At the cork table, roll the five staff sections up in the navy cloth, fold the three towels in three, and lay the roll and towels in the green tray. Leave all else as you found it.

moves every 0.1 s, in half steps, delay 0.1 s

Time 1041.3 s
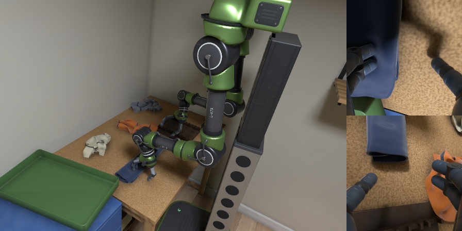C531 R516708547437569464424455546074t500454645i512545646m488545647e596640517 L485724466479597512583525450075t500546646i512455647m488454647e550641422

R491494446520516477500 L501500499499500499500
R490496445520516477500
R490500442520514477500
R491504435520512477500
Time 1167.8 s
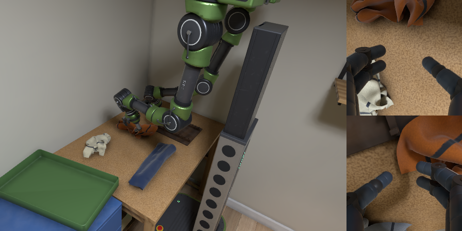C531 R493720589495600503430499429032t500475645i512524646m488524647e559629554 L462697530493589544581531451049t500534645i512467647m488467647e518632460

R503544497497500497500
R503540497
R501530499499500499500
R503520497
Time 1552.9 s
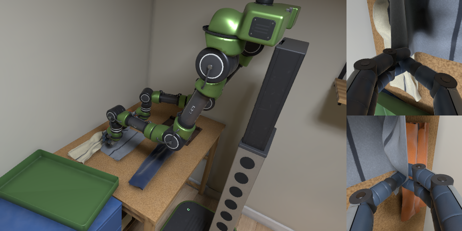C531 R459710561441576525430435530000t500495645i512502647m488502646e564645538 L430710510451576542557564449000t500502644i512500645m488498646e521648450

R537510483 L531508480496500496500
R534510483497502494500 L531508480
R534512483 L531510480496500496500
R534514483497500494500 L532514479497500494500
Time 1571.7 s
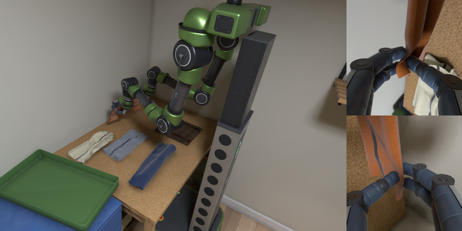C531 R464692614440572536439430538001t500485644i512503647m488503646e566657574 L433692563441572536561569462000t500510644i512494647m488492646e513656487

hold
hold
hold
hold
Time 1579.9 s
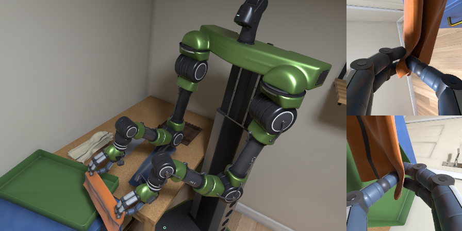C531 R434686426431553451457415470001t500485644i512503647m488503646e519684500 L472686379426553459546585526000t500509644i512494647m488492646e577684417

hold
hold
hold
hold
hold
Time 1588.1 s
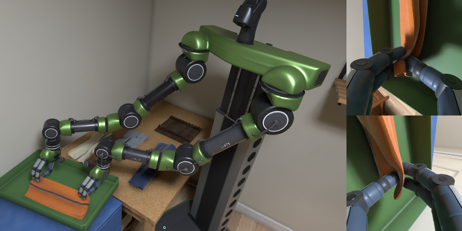C531 R370715438469569435470428437001t500485644i512503647m488503646e464653490 L426717420456570444533571563000t500507643i512494647m488492646e532661429

R510526518506500497500 L507524513504500499500
R510526518506500497500 L507522513506500497500
R509526517507500499500 L507522513
R509526517507500499500 L506520511504500499500
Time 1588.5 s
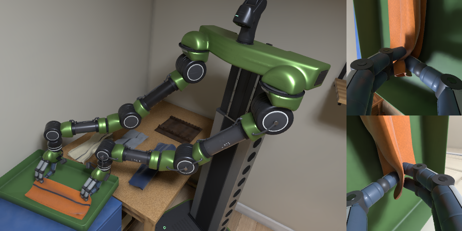C531 R371720441470572437469430435001t500485644i512503647m488503646e464654490 L427721422457572446534569565000t500507643i512494647m488492646e531661430

R509522514 L506518508
R507516510504500499500 L506514506
R506510506 L504510504503500500500
hold
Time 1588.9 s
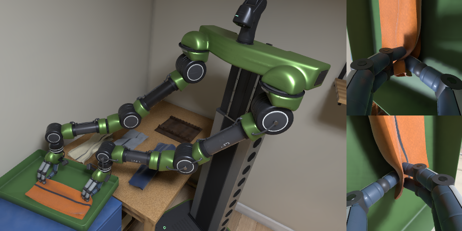C531 R372724443471574439468433433001t500485644i512503647m488503646e464654491 L428725424457573447534567566000t500507643i512494647m488492646e531660430

hold
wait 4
R504496501
hold
hold
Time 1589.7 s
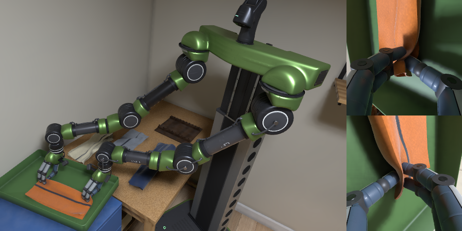C531 R372725443471574440468433433001t500485644i512503647m488503646e464654491 L428725424457574448534567566000t500507643i512494647m488492646e531660430

hold
R503492497 L503494497
R503488494499500501500 L503488494497500500500
R500476489496500501500 L500478489
R499468484494500503500 L499470484496500501500
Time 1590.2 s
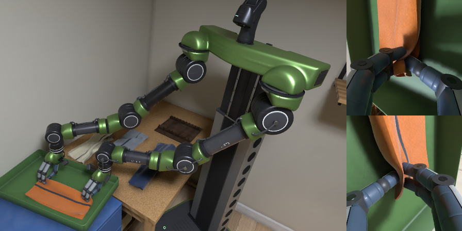C531 R372724443471574439469433433001t500485644i512503647m488503646e464654491 L428724424457573447534567566000t500507643i512494647m488492646e531660430

R496458479493500504500 L496462479494500503500
R496454473490500504500 L494458475493500504500
R493452470490500504500 L494456472493500504500
R493454468490500504500 L493456470493500504500
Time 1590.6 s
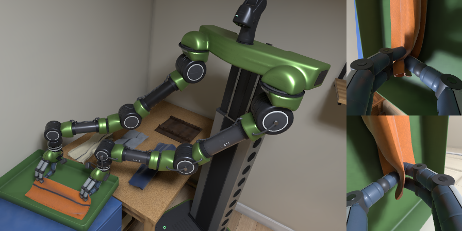C531 R371718440470571437470430436001t500485644i512503647m488503646e464654490 L427719420456571445533570564000t500507643i512494647m488492646e531661429

R491456466490500504500 L493458470493500504500
R490460465490500504500 L493460470493500504500
R490462462490500504500 L493462470494500503500
R490462462489500506500 L493464470494500503500
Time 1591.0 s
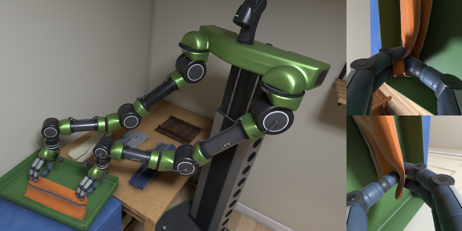C531 R368711434468566433471425440001t500485644i512503647m488503646e464653489 L425712415454568443532573561000t500507643i512494647m488492646e531661428

R490464459489500506500 L493466470494498503500
R490466459489500506500 L493468470494498503500
R488468458492500506500 L493470470494500503500
R488470455492500506500 L493470470494500503500
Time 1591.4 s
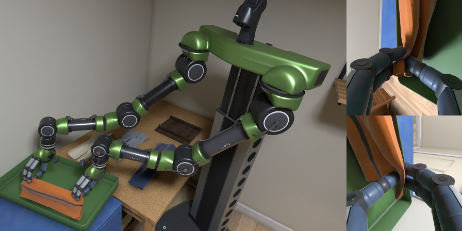C531 R366705427466561429473421445000t500485644i512503647m488503646e462650487 L423706410454565440530575559000t500507643i512494647m488492646e530660427

R488472455492500506500 L494474472
R491478460490500504500 L496478476496500501500
R493482470 L497484480
R496488482 L499488487497500503500
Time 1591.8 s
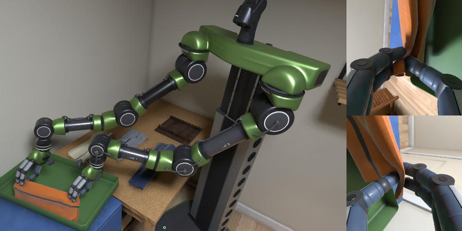C531 R363701419464556425476417449000t500485644i512503647m488503646e460646484 L421702405453563439530577557000t500507643i512494647m488492646e529659425

R500494489499500501500 L501496493
R501502493 L501504496500500500500
R503512494 L504514496
R501518496503500500500 L503520497503500500500
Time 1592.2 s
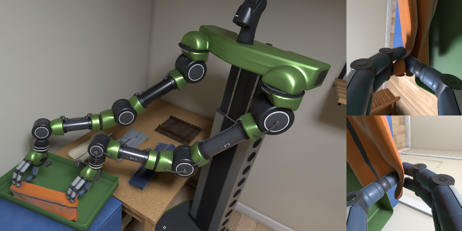C531 R362700417464555424476416451000t500485644i512503647m488503646e458643482 L421702404452562438529578556000t500507643i512494647m488492646e529658425

R504522499 L504526499503500500500
R506522503504500499500 L504526501504500499500
R510522513504500499500 L506524506504500499500
R510518521506500497500 L507520513504500499500
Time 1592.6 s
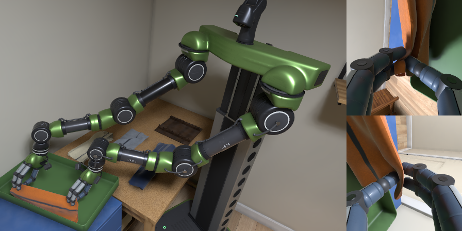C531 R362705416464556425476417449000t500485644i512503647m488503646e457641481 L421706404453564439530577557000t500507643i512494647m488492646e529658424

R514514531507500499500 L510518518504500499500
R517512537507500499500 L511518523506500497500
R519514538507500499500 L513516524
R517514537506500497500 L513518524506500497500
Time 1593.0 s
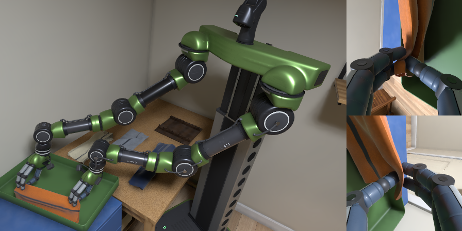C531 R364707421465559427475419447000t500485644i512503647m488503646e459644483 L421709406454566440530575559000t500507643i512494647m488492646e529659425

R516516532506500497500 L511518523
R513520530507500496500 L510520518506500497500
R513522527508500497500 L510522518506500497500
R511524525508500497500 L509522517506500497500
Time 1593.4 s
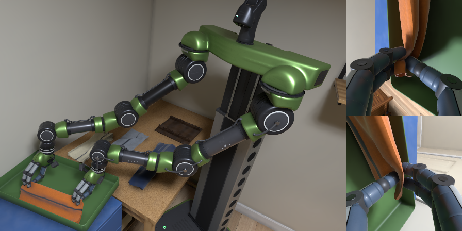C531 R366711427467563430473422443001t500485644i512503647m488503646e461648486 L423713411455568443532573561000t500507643i512494647m488492646e529659426

R513524524508500497500 L509524517504500499500
R511524523507500496500 L510524516504500499500
R511526523507500496500 L510524516504500499500
R511526523507500496500 L510522516506500497500
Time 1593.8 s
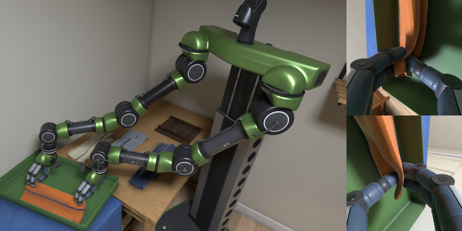C531 R367716431468567433471426440001t500485644i512503647m488503646e461649487 L424718414456570444533570563000t500507643i512494647m488492646e530659427

R511526523508500497500 L509524514
R511526523507500499500 L509522514504500499500
R511524520507500499500 L507522513504500499500
R511522517506500497500 L507518513504500499500
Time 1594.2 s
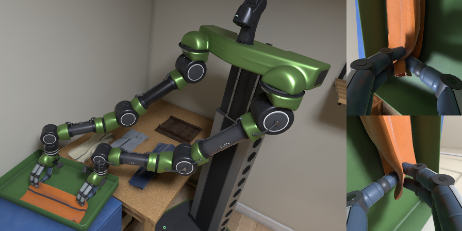C531 R368721435469570435470428437001t500485644i512503647m488503646e461649487 L425722416457572446533569565000t500507643i512494647m488492646e529659427

R509514511 L506512508
R507510507 L506508506
hold
hold
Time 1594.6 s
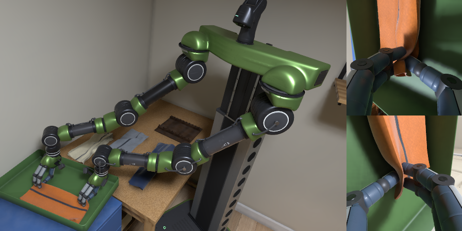C531 R369724437470572437469430435001t500485644i512503647m488503646e460648488 L426725418457573447534567566000t500507643i512494647m488492646e529659428

R504496501
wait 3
R506496503t500518492i500485492m500487493 L504498501t500485492i500515491m500514493
R506494506t500504497i500503497m500504498 L504496504t500501499i500499497m500499498
R507494507t500487501i500518499m500523500 L507494507t500520502i500481499m500481500
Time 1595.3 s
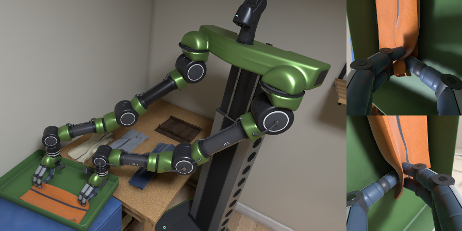C531 R370724437470572437469430435001t500485644i512503647m488504646e460649488 L426725418457573447534567566000t500507643i512494647m488492646e529659428

R506492508t500480502i500523500 L506494508t500527503i500476500m500478501
R507492507t500480502i500525501m500525501 L506494508t500525502i500475501m500477501
R506492508t500490501i500518501m500514501 L506496506t500512500i500486500m500488500
R509496508t500493500i500509500m500508500 L507498507t500509501i500494500
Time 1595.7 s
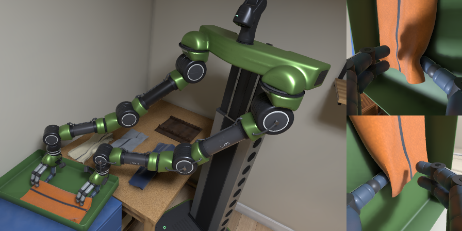C531 R370723439470572437469430435044t500469645i512529647m488531647e462651489 L426724419457573447534567566044t500530645i512468647m488468647e530659428

R507498510 L507500507t500508501
R506496508t500494501m500501500 L509498508t500508501
R506496508 L509498508t500509501
R506494508t500494501 L507498507
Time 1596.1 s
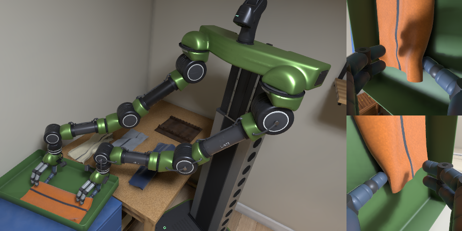C531 R370723440470572437469430435048t500467645i512533647m488533647e463652490 L427723420457573447534567566048t500532645i512467647m488467646e530659429

R507496510 L507498507t500508501
R509494511 L507498510
R509490514 L509494514
R513484524 L513486524t500507500
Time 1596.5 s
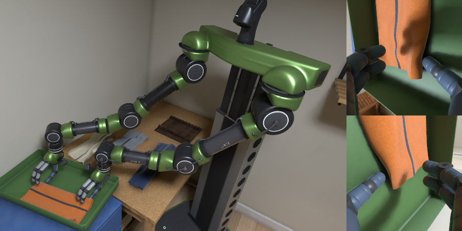C531 R371722442470572437469430435051t500464646i512533647m488533647e464654491 L427723422457573447534567566050t500534645i512467647m488467646e531660429

R514474534t500498500 L516476535
R519464541t500502500 L519466544t500503500
R520454545t500503500 L520456545t500496500
R520450545501500499500t500503500 L520452545t500494500
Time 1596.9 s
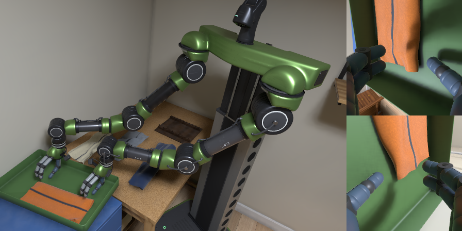C531 R374717449470572437469430435052t500464646i512533647m488533647e469660495 L430718429457573447534567566056t500540646i512467647m488467646e533662432

R519446544503500500500 L519448544
R516444541 L517444540
R516442538503500500500 L516442538
R514438537501500499500 L516438535
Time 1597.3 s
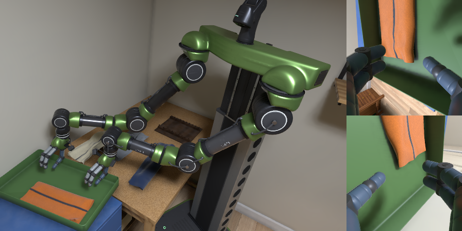C531 R376709455470573438469431434051t500465646i512533647m488533647e471663497 L432710435457573447534567566051t500535646i512467647m488467646e535663434

R514436534503500497500 L514436534
R513440530 L513438530
R511444523 L511444523
R509456514 L507456516
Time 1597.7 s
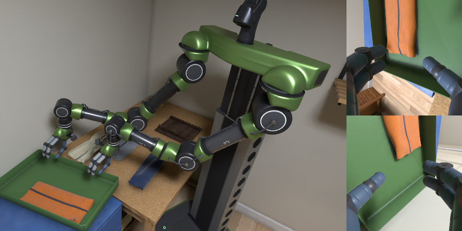C531 R378699461471574439468433434051t500465646i512533647m488533647e472664500 L434700441457573447534567566051t500535646i512467647m488467646e535662437

R506468508 L506468508
L504482504
hold
R503496500
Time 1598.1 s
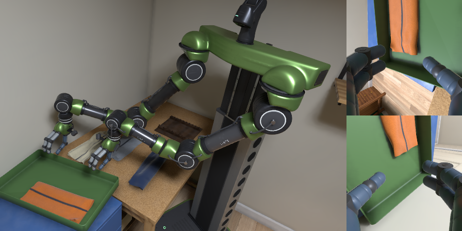C531 R378694462471574439468433433051t500465646i512533647m488533647e471663500 L435694443457573447534567566051t500535646i512467647m488467646e534661438

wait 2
R503492500 L503494500
R503480500e496480499 L503480500e496480499
R503462500e496462499 L503462500e496462499
R504444499e496446499 L504444499e496446499
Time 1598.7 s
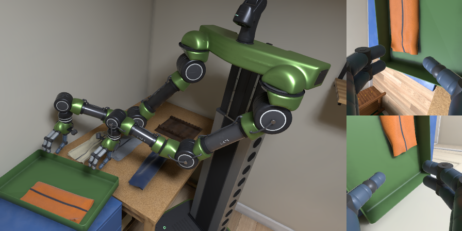C531 R378692462471574439468433433051t500465646i512533647m488533647e471663500 L435693443457573447534567566051t500535646i512467647m488467646e534661438

R504434499e494440497 L504436499e496442499
R504434499e494440497 L504436499e494442500
R503442500e496442499 L501442499e494442500
R503456500e499446499 L501456499e499444499
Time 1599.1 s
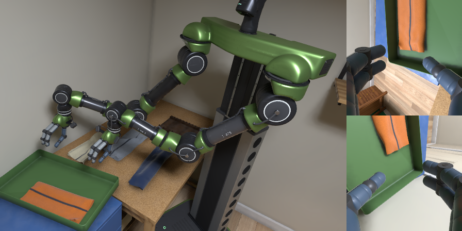C531 R378682462471574439468433433051t500465646i512533647m488533647e471654500 L435682443457573447534567566051t500535646i512467647m488467646e534652438

R503474500 L503474500
hold
hold
hold
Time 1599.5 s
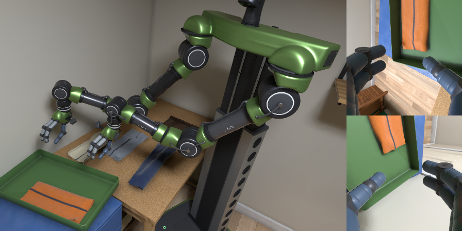C531 R379678462471574439468433433051t500465646i512533647m488533647e471647500 L435678443457573447534567566051t500535646i512467647m488467646e534645438

hold
R510498493t500496500i500505500m500504500 L506498491500502500500t500504500i500496500m500495500
R520500489501502501500t500488500i500513500m500512500 L513502482t500512500i500487500m500487500
R539506474501506501500t500480500i500521500m500520500 L525506463499506499500t500520500i500480500m500480500
R555510462500510500500t500476500i500525500m500525500 L537510446499508499500t500525500i500475500m500475500
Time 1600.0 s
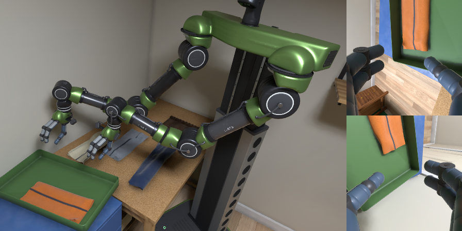C531 R380678461470574440468433433065t500458646i512541647m488540647e474649500 L435679441457573448535567565066t500542646i512459647m488459647e536647437

R570512449499514501500t500474499i500524500m500522500 L546512428499510499500t500524500i500476500m500476500
R580516442500516503500t500482500i500517500m500517500 L552516416499512499500t500520499i500482500m500483500
R587518437499516504500t500490500i500511500m500512500 L556518412497512497500t500512500i500488500m500489500
R590518437499516504500t500494499i500507499m500509499 L558518411497512497500t500507499i500493499m500493499
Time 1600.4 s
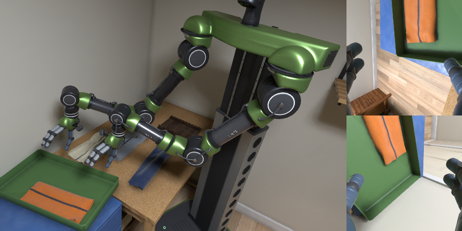C531 R389680454466574442464432436118t500431646i512567647m488565647e482654498 L442681431455573450539567563118t500569646i512433647m488433647e542652432

R589518439497516503500 L556518409497512497500
R589520439497516503500 L555518411497512497500t500501500m500498500
R587520437497516500500t500499500 L555520411497512497500
R589520436497516500500i500501500 L556520409497512497500
